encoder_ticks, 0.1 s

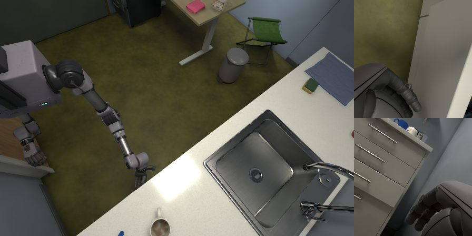R joints -55 -2 91 -19 41 17, 143 -212 559, 60 19 -77, 78 7 62, 38, tips 15 20 124, 23 73 126, 5 73 126, -13 73 122, -34 74 110. L joints 11 11 70 38 -51 135, 574 302 545, 84 -48 -24, 21 -12 97, 19, tips 16 -30 124, 22 -64 126, 5 -64 125, -12 -64 122, -32 -65 109. Torso joints 301. Base. Camera 664 393 1791, -34 24 -91, 42 90 9
1425,2025,3080,1831,2514,2238,38,15,20,124,23,73,126,5,73,126,-13,73,122,-34,74,110,2173,2174,2844,2475,1473,3589,19,16,-30,124,22,-64,126,5,-64,125,-12,-64,122,-32,-65,109,301,0,0,2048

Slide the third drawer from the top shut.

1426,2024,3080,1829,2513,2239,38,15,21,124,23,73,126,5,73,125,-13,74,122,-33,74,110,2229,2174,2773,2482,1481,3570,20,18,-30,124,22,-64,126,5,-64,125,-12,-64,121,-32,-65,109,301,0,0,2048
